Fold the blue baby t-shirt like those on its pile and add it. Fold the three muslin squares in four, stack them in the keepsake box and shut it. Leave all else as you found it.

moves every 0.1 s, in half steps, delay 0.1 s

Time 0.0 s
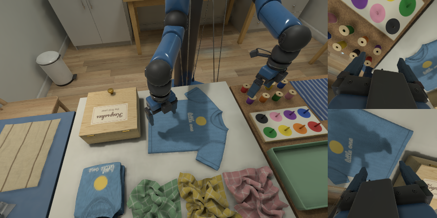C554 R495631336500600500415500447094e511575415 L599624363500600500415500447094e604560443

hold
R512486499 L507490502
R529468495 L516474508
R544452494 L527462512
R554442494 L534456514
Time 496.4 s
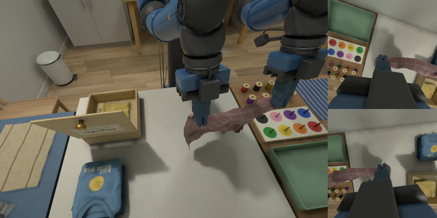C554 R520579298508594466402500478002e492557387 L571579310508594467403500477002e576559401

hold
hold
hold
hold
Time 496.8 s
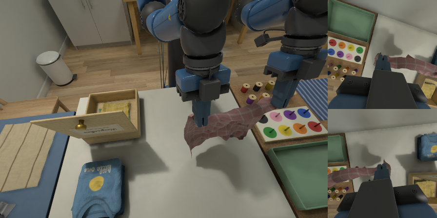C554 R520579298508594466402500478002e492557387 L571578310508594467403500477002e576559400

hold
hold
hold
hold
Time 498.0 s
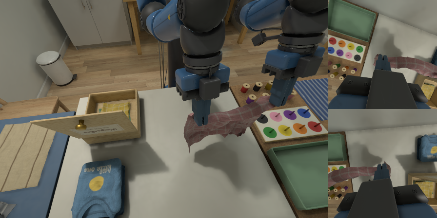C554 R520579299508594466403500476002e492558388 L570578311508594466403499475002e575560402

R503500530497482500500 L490500563499482498500
R504502532497482500500 L491502567499482498500
R506502534499480498500 L491502567499482498500
R503502533499482498500 L490504566499482498500
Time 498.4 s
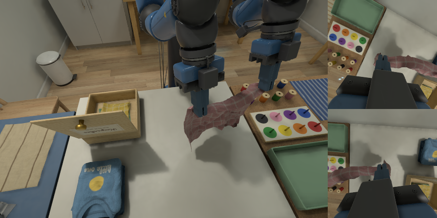C554 R521579306514593466408499461002e490561393 L568579327515593466408500461002e574565412

R498504537499482498500 L489506564497484500500
R489514541497486500500 L482514562497486500500
R480524543496492498500 L473524561498490497500
R472534546496494498500 L467534558498494497500
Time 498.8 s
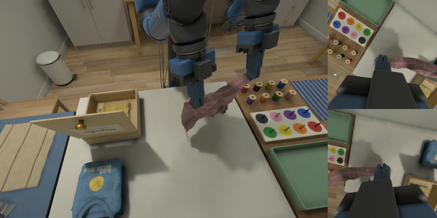C554 R520581315519592466413499450002e488565400 L565581340519592466413500450002e574570423

R468538547496494498500 L461540555497494500500
R468538547500496500500 L464538552
R470532546 L469532549
R472528546504500502500 L471528545504500502500
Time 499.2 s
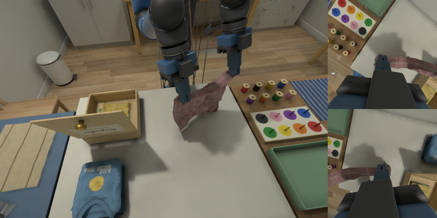C554 R514588324521591465415499447002e482571413 L558588351521591465415500447002e575573435

R474526545 L474526545
R473528543504500502500 L474528545504500502500
R473532543 L473530543
R473534543504500502500 L473534543504500502500
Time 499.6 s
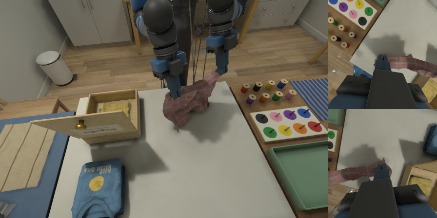C554 R507595335520593468415500447002e478573423 L551596362520592467415500447002e577574443

R473538543505500504500 L473538543505500504500
R474542542505500504500 L474544542506500505500
R476546541505500504500 L475546539506500505500
R476546538505500504500 L476544538505500504500
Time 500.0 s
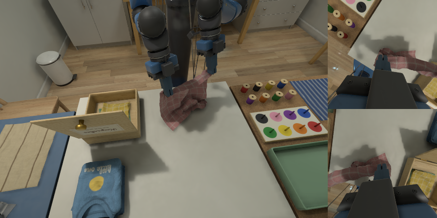C554 R501604344518594471415500447002e476574434 L545605372518594471415500447002e580574448

R477544535505500504500 L478542537505500504500
R478542534505500504500 L480542533505500504500
R481540532505500504500 L480540530505500504500
R482540529505500504500 L482540529505500504500
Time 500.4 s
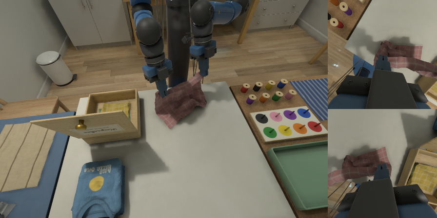C554 R496614352515595475415500447002e474574443 L540614379516595474415500447002e583574452

R482538526505500504500 L485538527505500504500
R487532523505500504500 L487532523505500504500
R491524517505500504500 L489524519505500504500
R494514509 L494514509
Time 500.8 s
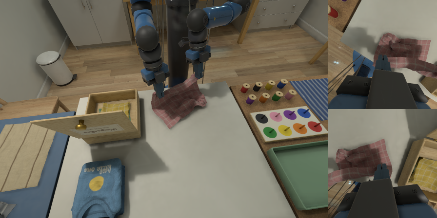C554 R493622357513597478415499447002e473573448 L537622385514597478415500447002e585574453

L498504501501500502500
L500500500
hold
R501498502
hold
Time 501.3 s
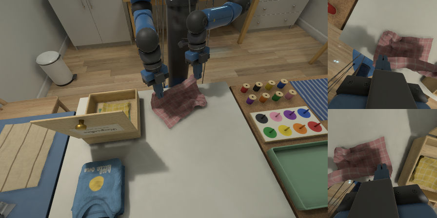C554 R493623358512597479415499447002e473573449 L536623385513597479415500447002e585574454

R506500495 L505500494501500502500
R521504484504500502500 L514504482504500502500
R532508476505500504500 L521506469505500504500
R538510471505500504500 L525510463505500504500
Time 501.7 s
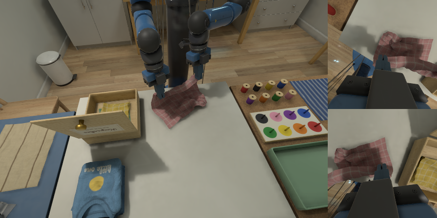C554 R495623357512597480415500447002e473574446 L538623384512597480415500447002e585574453

R541518471508500504500 L525516461507500502500
R544528472509500506500 L527528459508500504500
R542540473509500506500 L525540461509500506500
R540548477509500506500 L525548463509500506500
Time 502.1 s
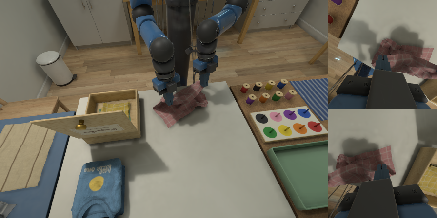C554 R504627350508599486415499447002e476574435 L544628375509599486415500447002e582574450

R535552483509500506500 L521552469508500507500
R529552488508500504500 L516550475506500505500
R522548493508500504500 L511546481506500505500
R516544498506500505500 L507542487506500505500
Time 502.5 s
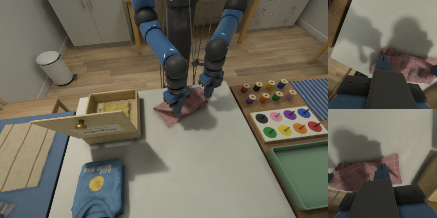C554 R511639346504600493415500447002e480573425 L548639368505600493415500447002e579574445

R510538500505500504500 L505538494505500504500
R504532499 L500532497
R503528500 L498526501
R501520502 L497520502
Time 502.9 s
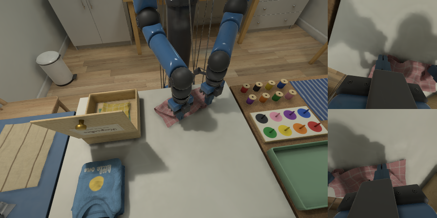C554 R514648346501600497415499447002e483572419 L549648366502600496415500447002e578574441

R501510502 L500512503
L504506502
L510504503
R498504501 L517504502
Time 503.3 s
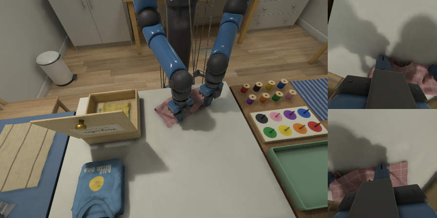C554 R514650346502600496415499447002e483572419 L549650366502600496415499447002e578574441

L522504503
L524504505
L525504506
L526504505
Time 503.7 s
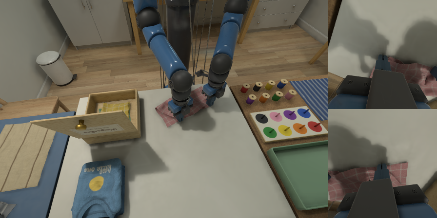C554 R514650345502600496415499447002e483572419 L553650367502600496415499448002e579574442

L526504505
L524504505
R500504500 L521504504
L518504507
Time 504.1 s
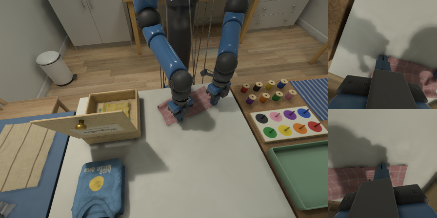C554 R514650346502600497415500447002e483572419 L558650367501600495415499447002e580574444

R498498501 L509498506
R496486501497500500500 L501488504499500498500
R493472500496500498500 L493474500498500497500
R490460500495500496500 L488460501498500497500
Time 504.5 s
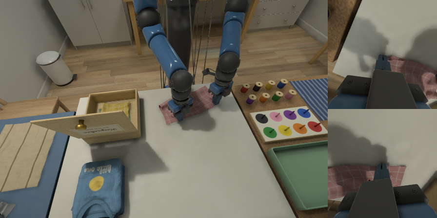C554 R514649346502600496415499447002e482572420 L560649368502600495415499448002e581574446

R484452502495500496500 L482452506495500496500
R478446504492500496500 L474448512492500496500
R472446506491500494500 L468446517491500494500
R469446509491500494500 L461444522490500493500
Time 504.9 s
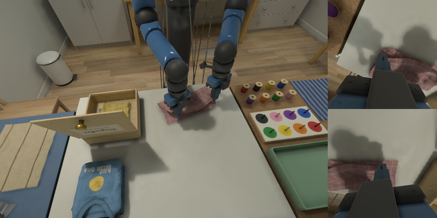C554 R510639346505599491415499447002e479573426 L556639369505600491415500448002e581574449

R464450515491500494500 L456450531491500494500
R458456524492500496500 L454456538492498496500
R459462532492500496500 L456462541494500495500
R463468534494500495500 L460468540494500495500
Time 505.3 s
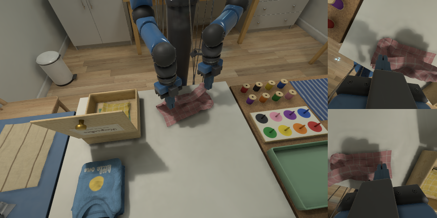C554 R503628349509598484415499447002e475574436 L546628376510598484415500447002e583574453

R472478526495500496500 L473478531495500496500
L488492514
R498500501
hold
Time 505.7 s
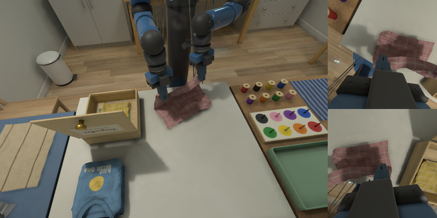C554 R497623355512597480415499447002e474574444 L540623382512597480415500447002e585574454

hold
hold
hold
R507508487 L510508487501500502500
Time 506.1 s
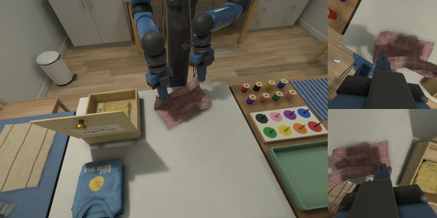C554 R497623354511597481415499447002e474574444 L540624382512597480415500447002e585574454

R517518472501500502500 L518518471
R522524463 L522524463501500502500
R522528460503500500500 L524528462501500502500
R519536465503500500500 L522536463501500502500
